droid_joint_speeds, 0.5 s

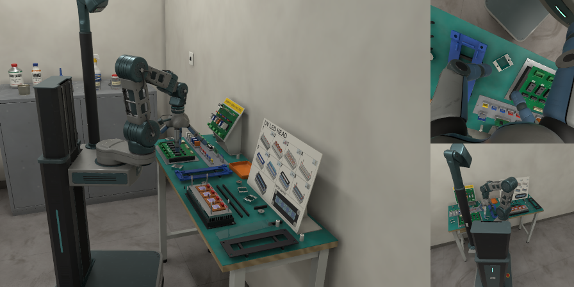R joints 30 -82 -16 139 1 57 -36, 342 91 122, 1 0 -100, 5 100 0, 57, tips 0 -38 158, 124 0 138, 0 38 157, -124 0 139. Torso joints 536. Base. Camera 448 -1642 792, 4 93 -36, 100 -3 3

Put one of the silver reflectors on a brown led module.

[-0.01, -0.01, 0.01, 0.06, 0.00, -0.07, 0.08, 0.68, 0.000, 0.009, 0.000, 0.000, 0.000, 0.000, 0.000, -0.008, 0.000, 0.000, 0.000, 0.000, 0.000, 0.000, 0.000, 0.000]
